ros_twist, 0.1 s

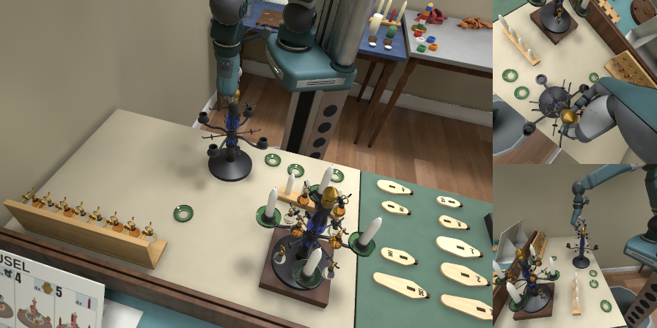R 368 349 297, -28 -53 -80, 37 71 -60, 14, tips 16 26 124, 15 67 125, 7 44 64. Base. Camera 539 1039 785, -21 -64 -73, -97 23 8

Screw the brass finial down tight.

twist: {linear: {x: 0.002, y: -0.007, z: -0.001}, angular: {x: 0.01, y: 0.01, z: -2.13}}
gripper: {position: 0.000}
thumb: {thumb_x: 0.000, thumb_y: 0.000, thumb_z: 0.000}
index: {index_x: 0.000, index_y: 0.000, index_z: 0.000}
middle: {middle_x: 0.000, middle_y: 0.000, middle_z: 0.000}
cmd_vel: {linear: {x: 0.000, y: 0.000}, angular: {z: 0.00}}
